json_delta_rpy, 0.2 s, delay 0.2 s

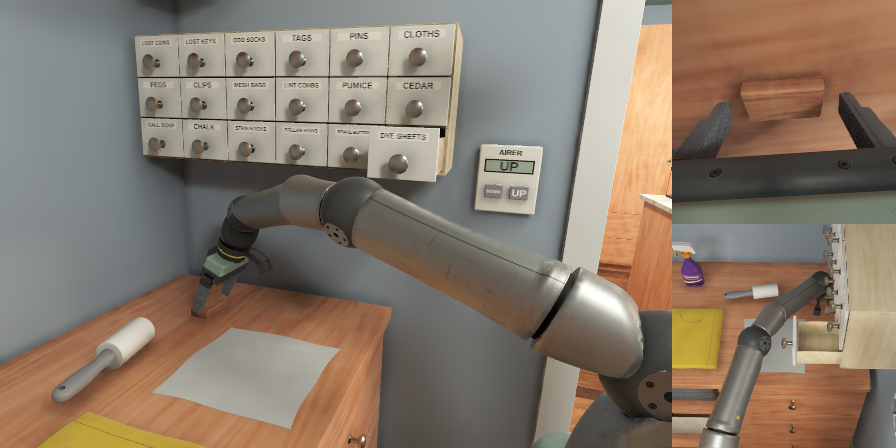R 774 -306 34, 40 -1 -91, 2 100 0, 97. Camera 233 473 433, 30 -92 -23, -95 -32 3

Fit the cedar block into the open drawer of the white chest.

{"arm": {"position": {"x": 0.2, "y": -0.1, "z": -1.1}}}
